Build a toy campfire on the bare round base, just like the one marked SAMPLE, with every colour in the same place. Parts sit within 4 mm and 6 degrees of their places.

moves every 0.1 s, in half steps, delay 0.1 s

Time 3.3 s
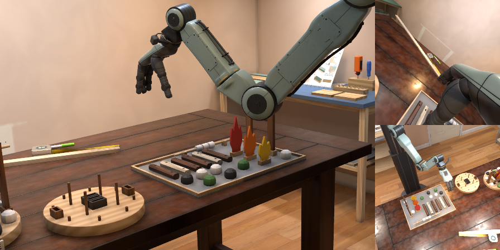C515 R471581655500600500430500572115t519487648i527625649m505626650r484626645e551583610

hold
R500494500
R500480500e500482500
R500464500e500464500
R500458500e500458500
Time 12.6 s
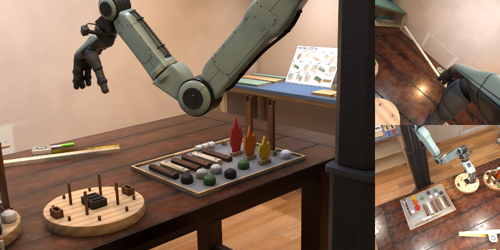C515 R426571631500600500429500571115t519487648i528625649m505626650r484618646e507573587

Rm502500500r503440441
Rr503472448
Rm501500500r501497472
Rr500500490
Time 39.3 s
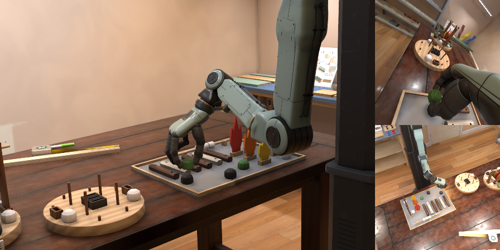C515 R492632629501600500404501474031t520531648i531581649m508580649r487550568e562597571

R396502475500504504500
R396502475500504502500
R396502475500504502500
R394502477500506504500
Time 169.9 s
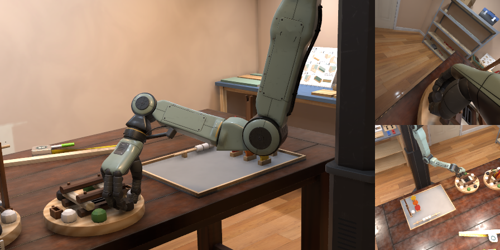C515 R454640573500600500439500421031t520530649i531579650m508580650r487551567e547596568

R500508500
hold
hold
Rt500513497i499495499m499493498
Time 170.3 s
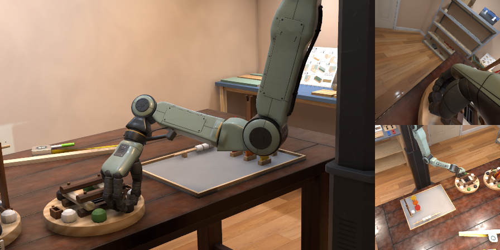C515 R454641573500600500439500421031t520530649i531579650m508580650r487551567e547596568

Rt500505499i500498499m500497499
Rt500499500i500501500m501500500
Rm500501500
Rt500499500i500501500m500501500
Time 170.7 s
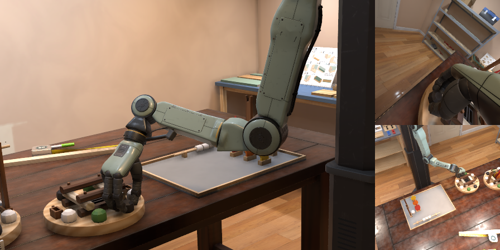C515 R454642573500600500439500421034t520528649i531580650m509582650r487551567e547596568

Ri500501500m500501500
Rt500497500i500503500m500503500
Rt500496500i500504500m500504500
Rt500497500r500500501
Rt500501500i500503500r500498506
R500496502i499502500
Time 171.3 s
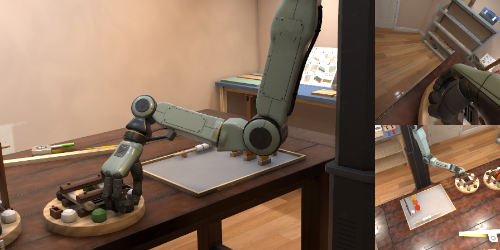C515 R454642573500600500439500421042t520524649i532584650m508586650r487551567e547596568

R500484502r500499507
R500470500r500499507
R500462500
R500464500
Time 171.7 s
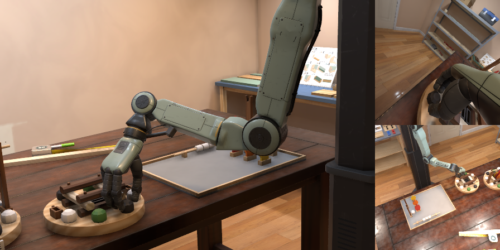C515 R454638573500600500439500421041t520526649i531586650m508586650r487549576e547595568

R500478500r500500501
R500492500r500500501
hold
hold
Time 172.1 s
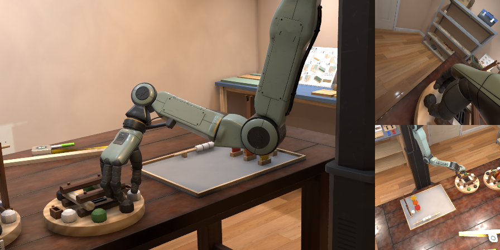C515 R454633573500600500439500421041t520526649i531586650m508586650r487548579e546595569

hold
Rt499496501i499506502m499495497
Rt499484502i496518503m498479484
Rt499472501i493529501m499468462
Rt500470498i492526498m500475452
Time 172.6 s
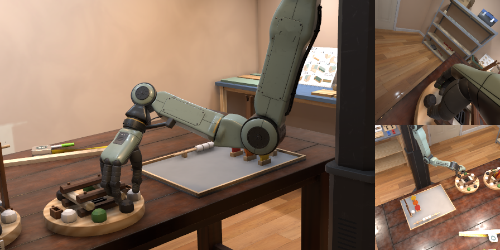C515 R454633573500600500439500421051t519516651i528600653m507570639r487548580e546595569

Rt501477496i493519495m501489460
Rt501488497m501497482
Rm501499493
Rt500498500m500501497
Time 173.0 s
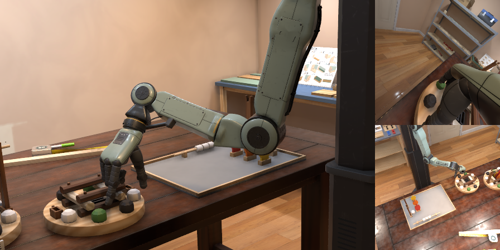C515 R454633573500600500439500421079t520488647i520620650m508551593r487548580e546595569

hold
hold
hold
R519496519500510502500t500508501i500498500
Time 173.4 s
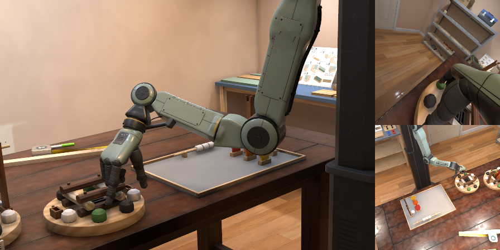C515 R454633573500600500439500421081t520487647i520620650m507553590r487548580e546595569

R541492539500520502500t500511501i500495500
R558490556500526500500t500511501i500493500
R567488566500532500500t500509500i500496498
R571488569502536500500t500509500
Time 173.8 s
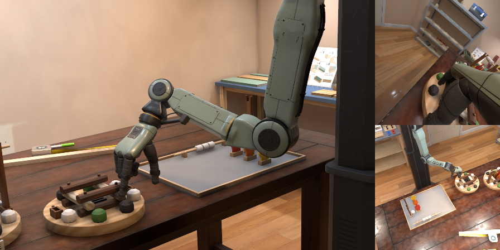C515 R464631583499600500427499432064t520499649i520611652m507553590r487548580e554597567

R571488571502536500500t500510500i500496499
R571486571502536500500t500511500i500493500
R571486571502536500500t500511500i500490500
R571488573502536498500t500510500i500490500
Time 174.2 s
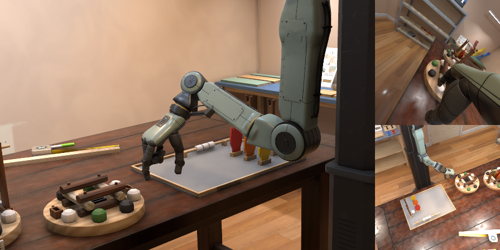C515 R480628599498600500411498455048t520511649i520604650m507553590r487548580e565598562

R571488573502536498500t500509500i500490500
R571488571504536498500t500509500i500490500
R571488571504536498500t500509500i500489500
R571488573502536498500t500509500i500489500
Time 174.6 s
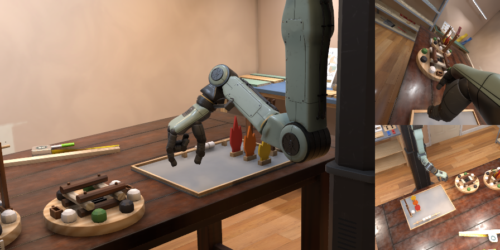C515 R496625614498600502402498481030t520523649i520591650m507553590r487548580e570598557

R571486573502536498500t499509500i500489500
R571486573502536500500t500510500i501489500
R571488573502536500500t500500499i500498500
R571488573502536498500t501506498i501492498m500500498r500500498
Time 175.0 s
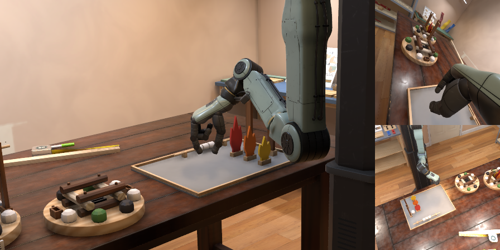C515 R513622630497600502400497509012t519535649i521577650m508553590r487548580e570598555

R571486571502536498500t500501500i500497500m501500500r499500500
R573486571502536500500t500502501i500497501r500500501
R573486573502536500500t500501501m500500501r500500501
R571488575500536500500i500497499
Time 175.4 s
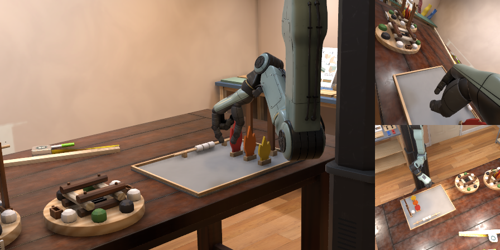C515 R529619646497600504407496536009t520536649i521574651m508553589r486548580e568598559

R571488575500536500500t500509498i501491497m500500498r500500498
R569486573502536500500t500502500i500501500m499500500r500501500
R567486570502536498500m500500501r500500501
R558492558502536498500i499505501m500500501r500500501
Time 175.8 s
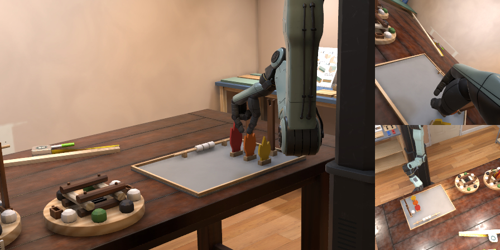C515 R545616662496600504420495560002t520541648i521571649m508553589r487549579e569598567

R547496547502536500500
R543502545502532500500
R543510547502528500500
R535524538502524500500
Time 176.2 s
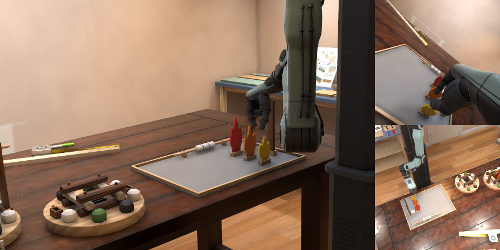C515 R556616673497600505438494578005t520539649i521573650m508553590r487548580e570597572

R524534524502518500500
R511524511502510500500
R502508504
hold
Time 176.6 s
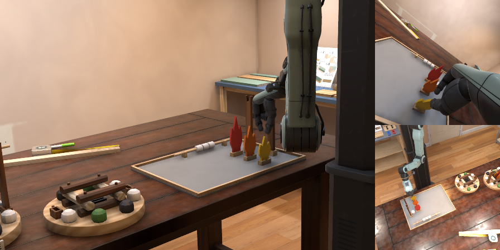C515 R561621677497600506447493585005t520539649i521573650m508553590r487548580e570597572

hold
hold
hold
hold
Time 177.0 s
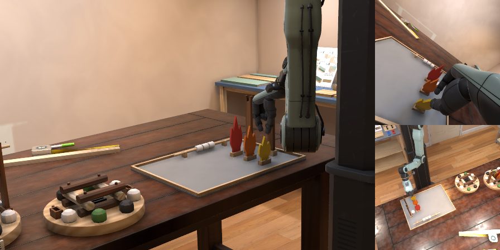C515 R561621677497600506447493585005t520539649i521573650m508553590r487548580e570597572

hold
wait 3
R500524500
R500546498498500500500
R500546498
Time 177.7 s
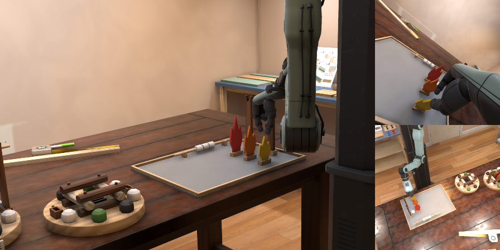C515 R561623677497600507447493585005t520539649i521573650m508553590r487548580e570597571

R500536500
R500520500
hold
hold
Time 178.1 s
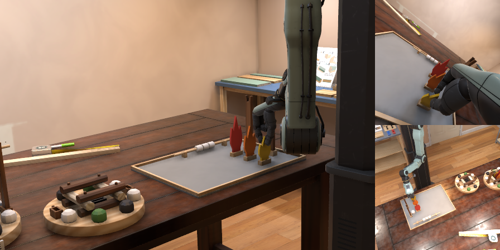C515 R561631677497600505447494585005t520539649i521573650m508553590r487548580e570598569

Rt500503500i500499500
Rt500506500i501496501
hold
Rt500505500i501495500
Rt499505500i500493500
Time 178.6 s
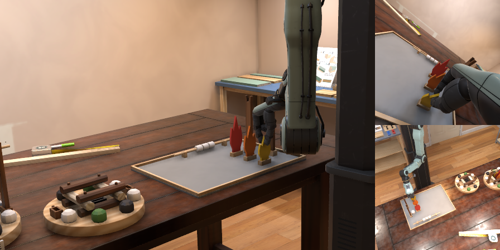C515 R561631677497600506447494585000t520544649i522571651m508553590r487548580e570598569

Rt500501499i500497499
Rt500507497i501491496m500500498r500500498
Rt502514495i503485494m500499496r500500496
Rt502519493i503482493
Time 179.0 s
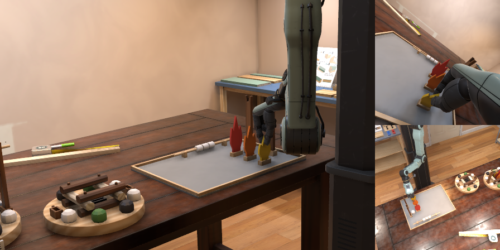C515 R561631677497600506447494585000t519545649i522568651m508553589r487549579e570598569

R500492500t502518494m500500496r500500496
R500482500m500500496r500500497
R500474500m500500496r500500497
R496466496m500500496r500501497
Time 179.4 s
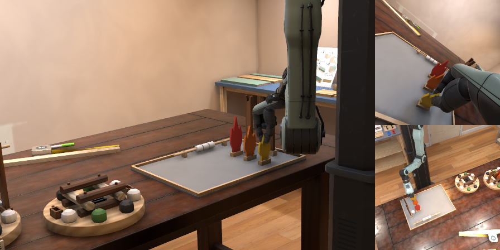C515 R561629677497600506447494585000t519546648i522567650m508552584r487549574e570598569

R479454485
R460446471m500500496r500501497
R441456454
R426472443m500501497r500501497
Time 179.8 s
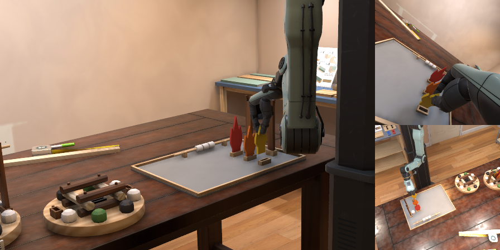C515 R556619674497600506447494585000t519546648i522567650m508552579r487550571e569598569

R420484437
R418490437
R420492437t503517494m500501499r500501499
R420492437
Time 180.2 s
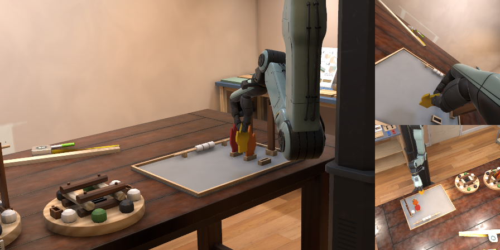C515 R538615661498600506447494585000t519546648i522567650m508553576r487551568e569598558

R420492439
R422492441500500502500
R424492441
R426494443
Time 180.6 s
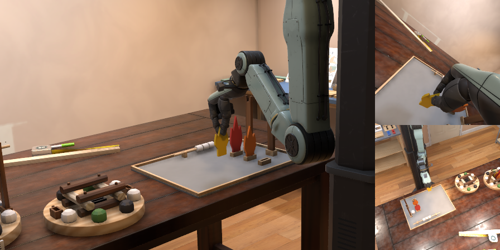C515 R520613647498600506448494585000t519546648i522567650m508554576r486551567e572598551

R426494443
R426494443
R426492445
R424492445
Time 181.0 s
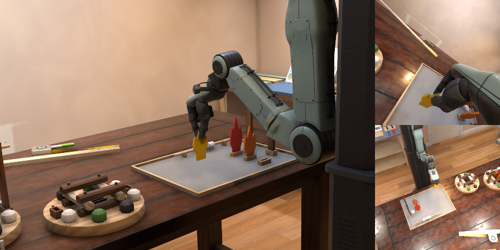C515 R504611635498600507448493585000t519546648i522567650m508554576r486551567e575598552

R424492443
R422492439
R420492437
R418492437
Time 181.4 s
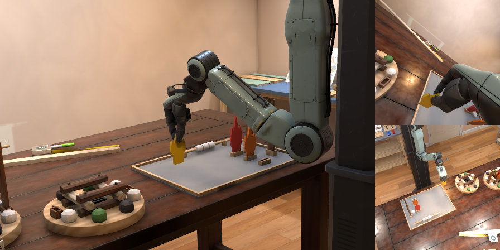C515 R486610622498600507448493585000t519546648i522567650m508554576r486551567e572598558

R418492439
R418492439
R418492437
R420490437
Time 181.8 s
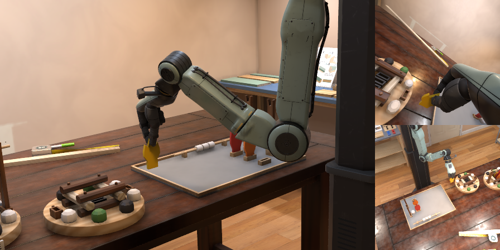C515 R468608608498600507448493585000t519546648i522567650m508554576r486551567e559598562

R420490437
R418492437
R420498437
R420506439
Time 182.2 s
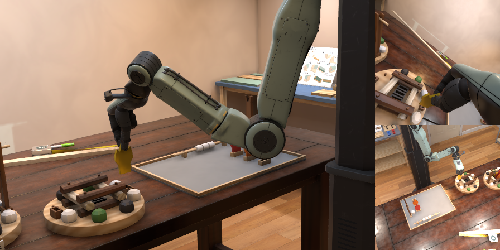C515 R449606594498600506448493585000t519546648i522567650m508554576r486551567e544595561

R430518449
R456530465
R479532481
R494518494
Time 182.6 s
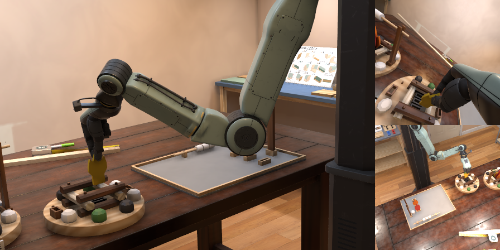C515 R434610583498600506448494585000t519546648i522567650m508554576r486551567e533592558

hold
hold
hold
Rr499499503
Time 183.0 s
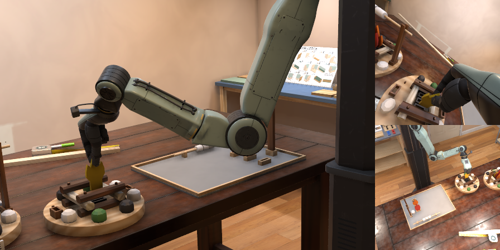C515 R433612582497600506448494585000t519546648i522567650m508554576r486551567e533592558

hold
Rr500499503
Rr500499502
Rr500498502
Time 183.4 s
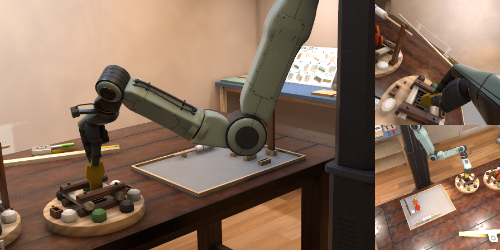C515 R433612582497600506448494585000t519546648i522567650m508554576r486550570e533592558

hold
hold
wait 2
R500516500
R500534500
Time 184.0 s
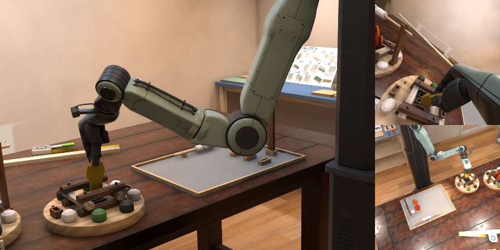C515 R433613582497600506448493585000t519546648i522567650m508554576r486548572e533592558

R502536500500498500500
R502528500
R500520500
R500514500
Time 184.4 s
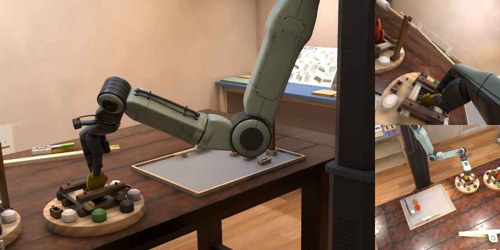C515 R433620582498600506447494584000t519546648i522567650m508554576r486548572e536593558

R500508500
hold
hold
R500510500
